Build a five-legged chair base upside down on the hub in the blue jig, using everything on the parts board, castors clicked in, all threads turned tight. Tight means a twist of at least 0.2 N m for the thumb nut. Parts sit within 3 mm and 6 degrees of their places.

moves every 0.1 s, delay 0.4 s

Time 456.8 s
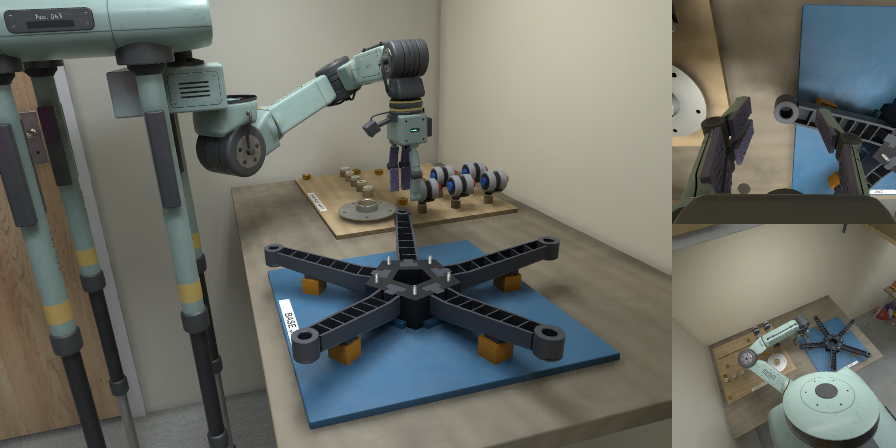C520 R533571492501600499526499403068e499524575

R482519550e447521520
R485518542e455522514
R490513529e469516508
R494507518e481508504
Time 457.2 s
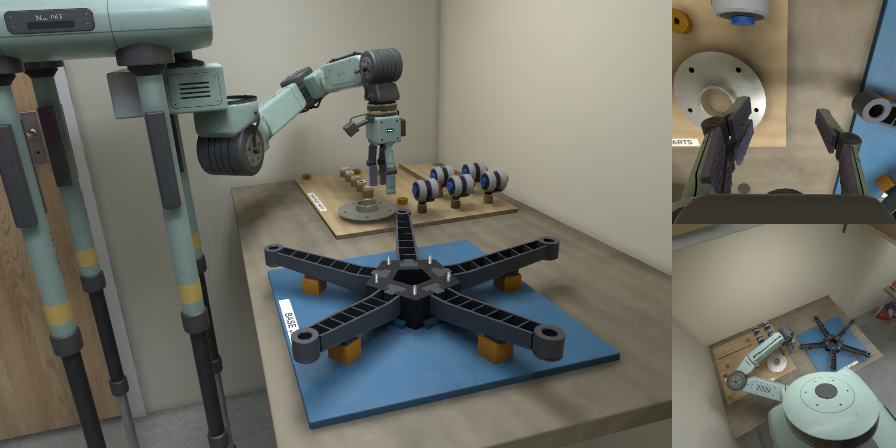C520 R523576517501600499526499403068e473530592

R497503508
hold
hold
hold
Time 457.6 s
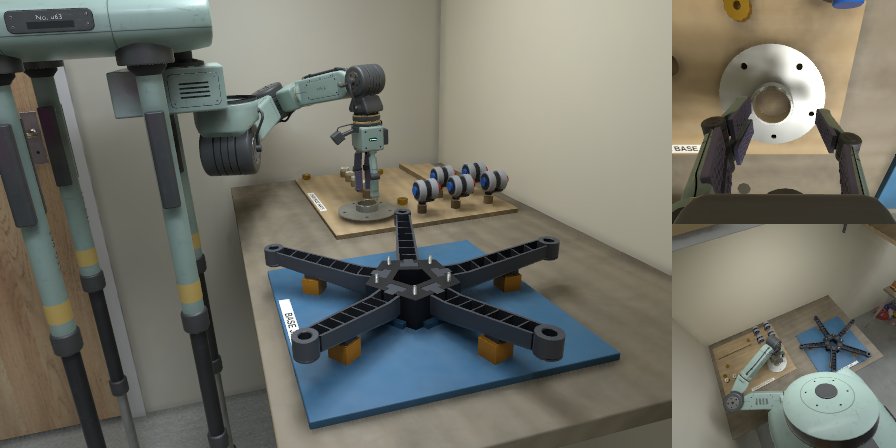C520 R516583535500600499527499404068e453539598

R500504500
R499509501
R499516501501500499500
R499519500
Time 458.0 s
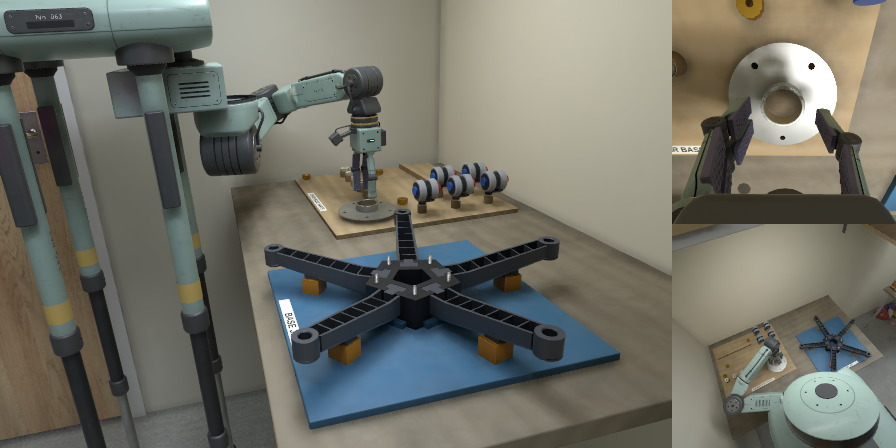C520 R516584537500600500527500404068e451539598

R500515500
R500509500
R500505500
hold
